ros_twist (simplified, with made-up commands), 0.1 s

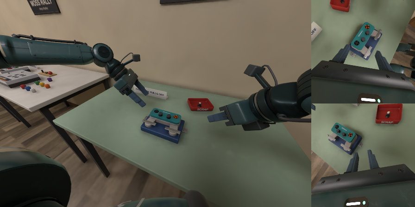R 407 -82 161, 48 40 -78, 61 -79 -3, 28. L 450 189 156, 16 -61 -78, -97 -24 -1, 76. Base. Head 18 35. Camera 113 27 390, 77 25 -58, 31 -95 0

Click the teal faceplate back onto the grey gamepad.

right_twist: {linear: {x: 0.000, y: 0.000, z: 0.000}, angular: {x: 0.00, y: 0.00, z: 0.00}}
right_gripper: {position: 0.028}
left_twist: {linear: {x: -0.014, y: 0.051, z: 0.014}, angular: {x: 0.02, y: 0.01, z: 0.23}}
left_gripper: {position: 0.076}
cmd_vel: {linear: {x: 0.000, y: 0.000}, angular: {z: 0.00}}
head: {pan: 0.00, tilt: 0.00}
